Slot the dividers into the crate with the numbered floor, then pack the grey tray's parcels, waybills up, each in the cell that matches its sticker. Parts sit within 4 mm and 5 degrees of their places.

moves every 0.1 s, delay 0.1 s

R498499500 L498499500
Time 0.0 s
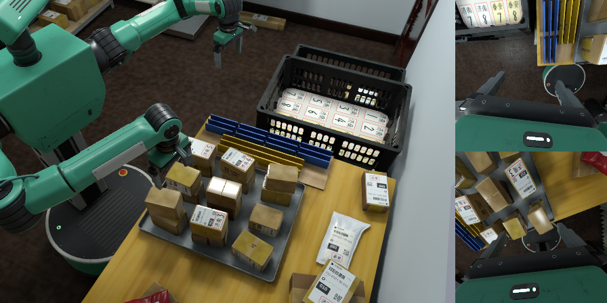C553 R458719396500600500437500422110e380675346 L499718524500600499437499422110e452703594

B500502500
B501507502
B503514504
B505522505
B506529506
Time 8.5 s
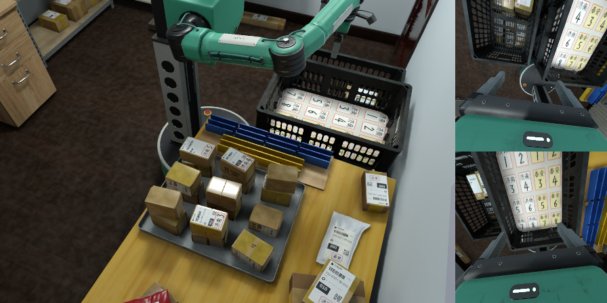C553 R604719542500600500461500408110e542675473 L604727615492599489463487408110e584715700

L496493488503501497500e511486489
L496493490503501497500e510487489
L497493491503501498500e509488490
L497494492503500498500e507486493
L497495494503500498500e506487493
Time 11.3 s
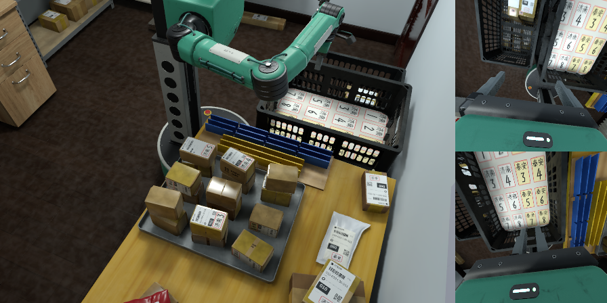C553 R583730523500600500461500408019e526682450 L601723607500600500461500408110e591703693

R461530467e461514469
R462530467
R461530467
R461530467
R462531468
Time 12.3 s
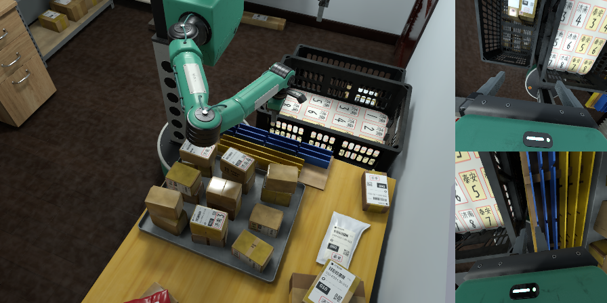C553 R543766489500600500461500408019e477701424 L601722607500600500461500408110e591703693

R495515497e496504499
R498507499
R499501500
hold
hold
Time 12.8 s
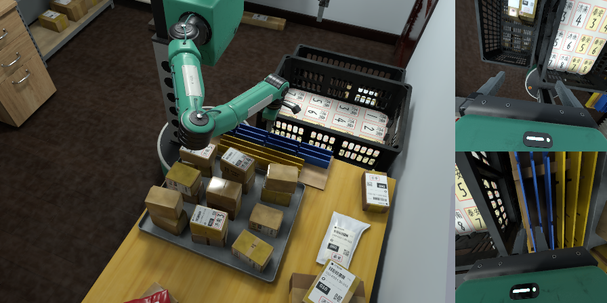C553 R540773486500600500461500408019e473702424 L601723607500600500461500408110e591703693

hold
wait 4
R499507501
R499516501
R499523500500501501500
R499526500
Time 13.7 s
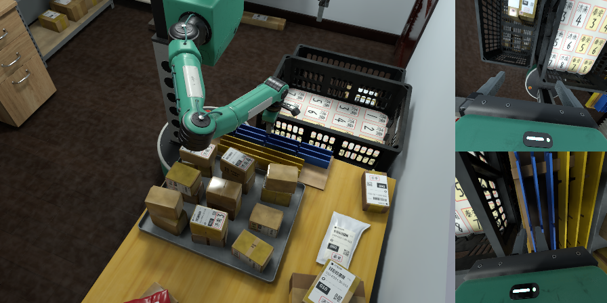C553 R540778487500600500460500408019e474704424 L601723607500600500461500408110e591703693

R499522500
R499515500
R499507501
R499502501
hold
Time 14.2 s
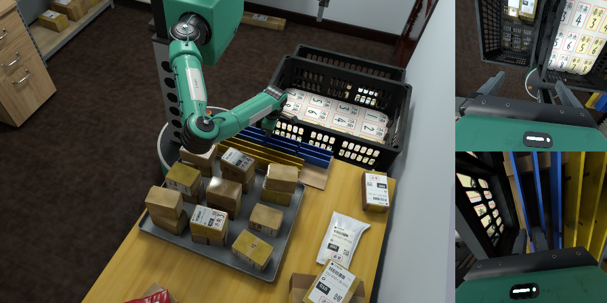C553 R540787487499600500460499408019e476708425 L601722607500600500461500408110e591703693

hold
hold
R499499500500500499481
hold
hold
hold
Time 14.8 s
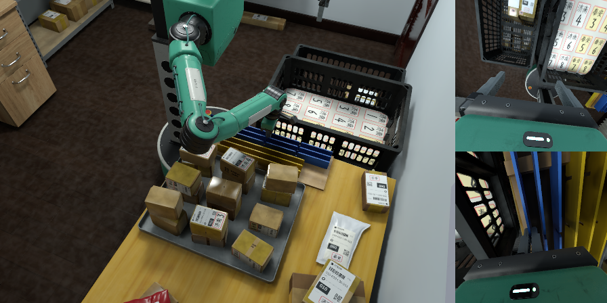C553 R540787487500600500460500408004e475709425 L601723607500600500461500408110e591703693

R499494500
R499486500
R499476500
R499466500500500501500
R503459503e505482500
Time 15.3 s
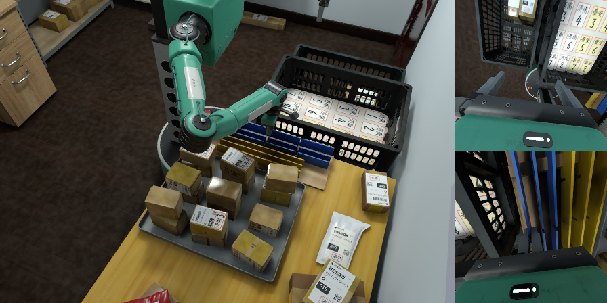C553 R540779487500600500460500408004e474706424 L601723607500600500461500408110e591703693

R511453508e514478501
R524461516
R539479525
R549493530
R551499532
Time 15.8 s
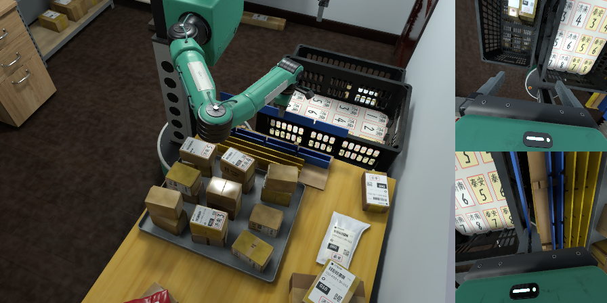C553 R556761497498600500460499408004e494698429 L601723607500600500461500408110e591703692

R550500533
R550500532
R551500532e550500533
R551500532e548498536
R551499531
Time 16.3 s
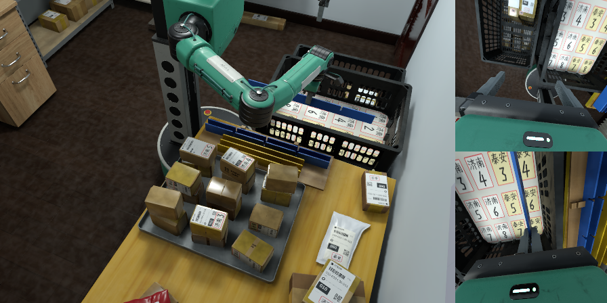C553 R582762513498600500460499408004e518699443 L601722607500600500461500408110e591702693

R551500531
R550501532
R549504533
R544512534
R534524536
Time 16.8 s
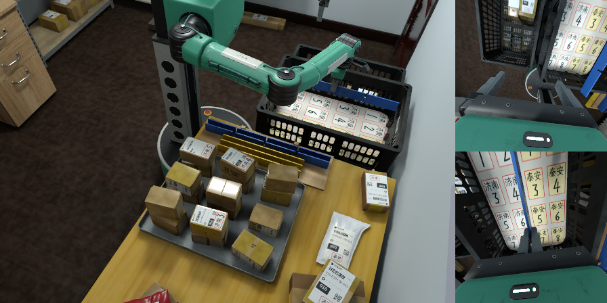C553 R611763531498600500460499408004e541700466 L601723608500600500461500408110e591703692

R524536536
R517544532
R510546523500499499500
R504544512
R501536504
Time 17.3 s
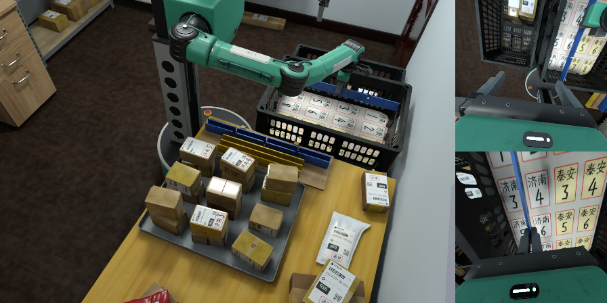C553 R622787549498600500461499408004e552714490 L602723608500600500461500408110e591703692

R499524500
R499513499
R499505499
hold
hold
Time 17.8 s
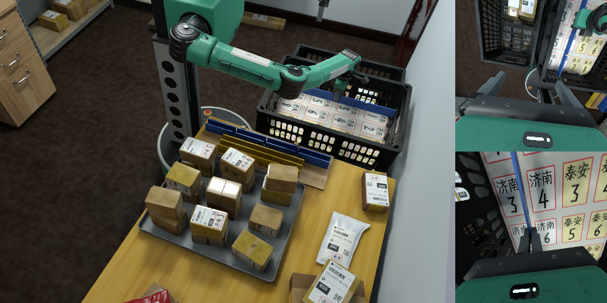C553 R622794549499600500461499408004e552718492 L601723608500600500461500408110e591703692

hold
hold
R498499499
hold
R498499499
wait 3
R500506499501501499500
R500513499501501498500
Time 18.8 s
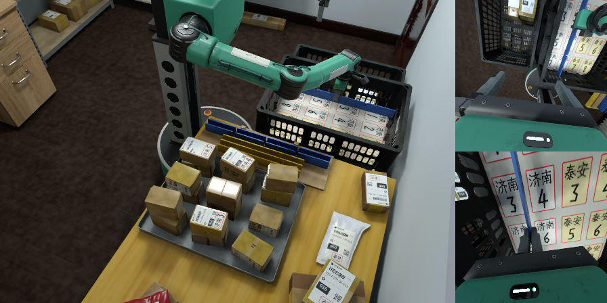C553 R622794548499600500461499408004e552718492 L601723608500600500461500408110e591703692

R500517499
R500518499
R499519500
R498518500
R498515500
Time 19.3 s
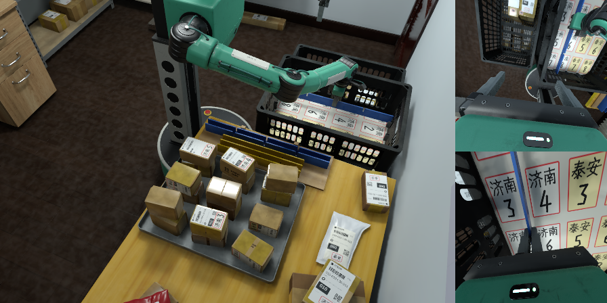C553 R622804548500600501460501408004e551723493 L601723608500600500461500408110e591703692

R499512499
R499507499
hold
hold
R499500499500500500514
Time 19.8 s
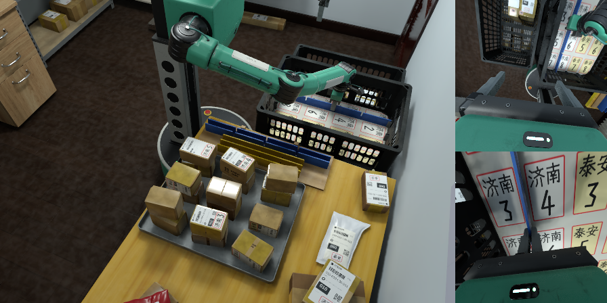C553 R622810548500600501460501408004e550727495 L601723608500600500461500408110e591703692

hold
hold
hold
R499493500
R498484500
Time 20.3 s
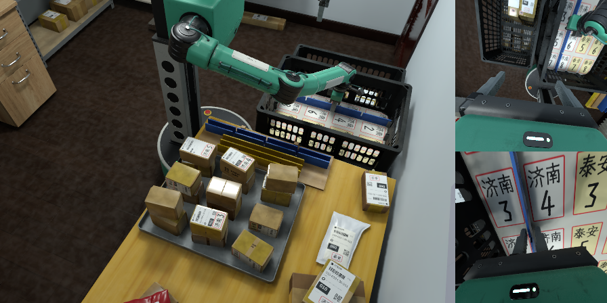C553 R622810548500600501460501408018e550727495 L601723608500600500461500408110e591703692

R497475498
R494468496
R486464490
R474461480
R466460473
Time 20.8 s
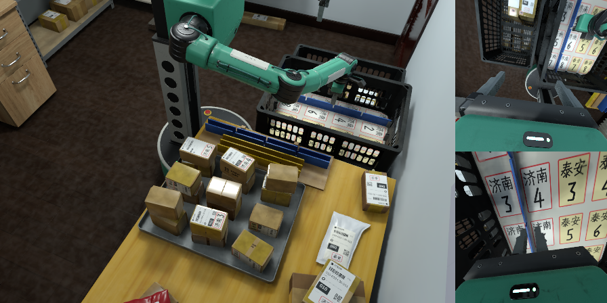C553 R618794545500600501460501408018e550719487 L602723608500600500461500408110e591703692

R462460470
R461460470500500501500
R462460470
R460463469
R457470467
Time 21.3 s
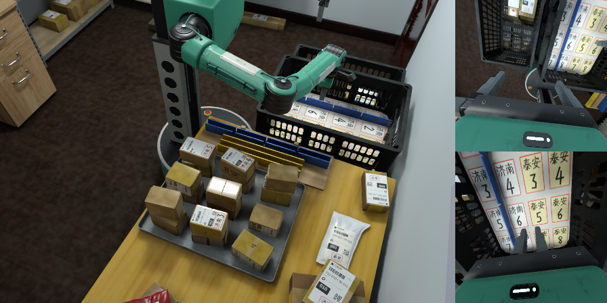C553 R595771527501600501460501408018e534703457 L601723608500600500461500408110e591703692

R453479465
R450489464
R449495464
R449497464e452494467
R449498463499500501500
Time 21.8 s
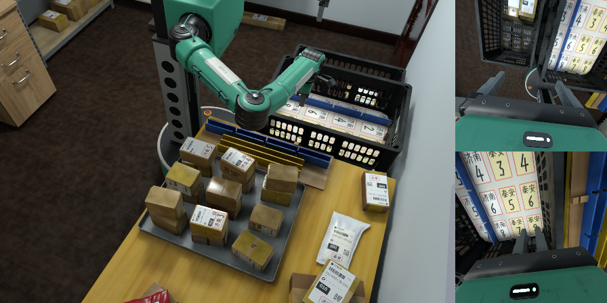C553 R569764508501600501460501408018e509699437 L601723608500600500461500408110e591703692

R449498464
R449500464
R449501463
R457506466
R469515470e455503492
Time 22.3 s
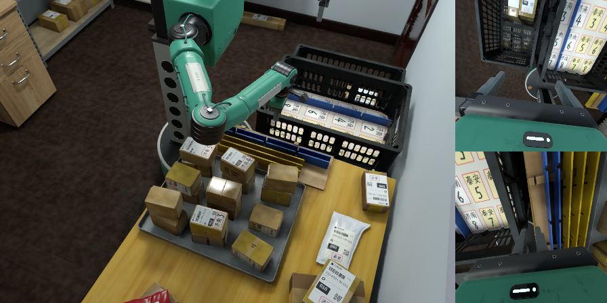C553 R544765490500600500460500408018e482699426 L601723607500600500461500408110e591703692

R481519477
R490516485
R496510492
R498503496
hold
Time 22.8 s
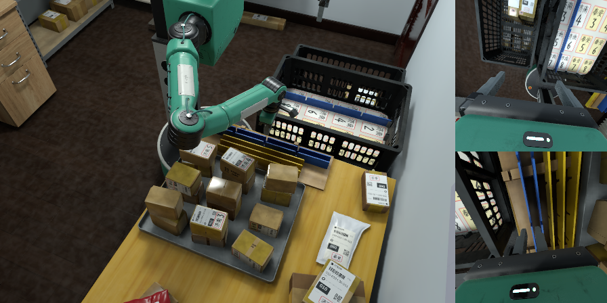C553 R537772481500600500460500408018e466701423 L601723607500600500461500408110e591702693

hold
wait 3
R500500501
R500500502
hold
hold
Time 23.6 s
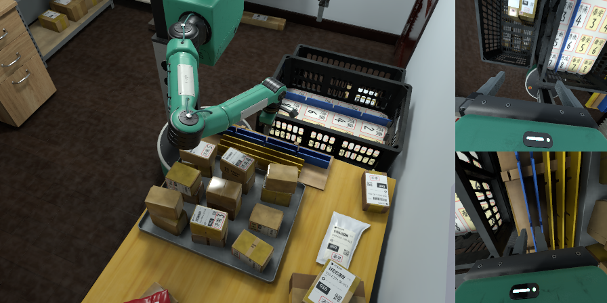C553 R537772481500600500460500408018e466701423 L601723607500600500461500408110e591702693

hold
R500508500
R500517499
R500524499500499500500
R500527500
